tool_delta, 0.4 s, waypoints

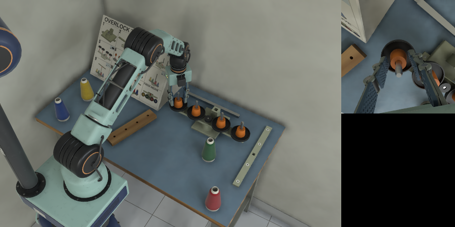R 22 1227 1147, 0 100 1, 96 0 29, 47. Base. Camera 2083, -1 75 66, 100 1 0

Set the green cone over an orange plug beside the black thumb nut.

R501501485 B500500500
